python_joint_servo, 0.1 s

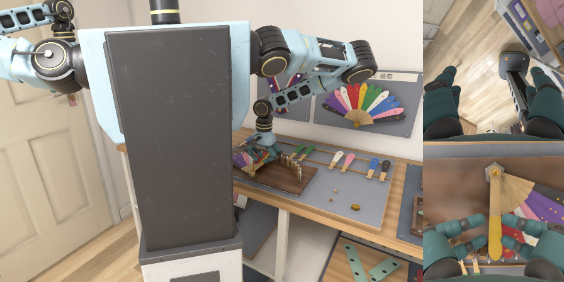R joints 36 83 -78 127 57 -62 8, 294 -311 833, 0 0 -100, 72 69 0, 20, tips 19 -18 109, 19 18 109, -19 18 109, -19 -18 109. L joints 147 76 -125 123 -69 101 -45, 362 307 1165, 0 0 -100, 0 -100 0, 112, tips 19 66 131, 19 -66 131, -19 -66 131, -19 66 131. Torso joints 768. Base. Camera -574 8 1322, 91 -13 -40, -16 -99 -5
right.servo_j([0.634, 1.441, -1.364, 2.217, 0.999, -1.085, 0.147])
right.gripper.move(0.020)
right.move_thumb(0.019, -0.018, 0.109)
right.move_index(0.019, 0.018, 0.109)
right.move_middle(-0.019, 0.018, 0.109)
right.move_ring(-0.019, -0.018, 0.109)
left.servo_j([2.560, 1.334, -2.183, 2.150, -1.200, 1.757, -0.788])
left.gripper.move(0.112)
left.move_thumb(0.019, 0.066, 0.131)
left.move_index(0.019, -0.066, 0.131)
left.move_middle(-0.019, -0.066, 0.131)
left.move_ring(-0.019, 0.066, 0.131)
torso.move(0.768)
base.move(0.000, 0.000, 0.000)

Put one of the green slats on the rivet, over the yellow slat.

right.servo_j([0.674, 1.509, -1.316, 2.108, 1.165, -1.058, -0.061])
right.move_index(0.019, 0.017, 0.109)
right.move_middle(-0.019, 0.019, 0.109)
left.servo_j([2.560, 1.333, -2.183, 2.149, -1.199, 1.757, -0.788])
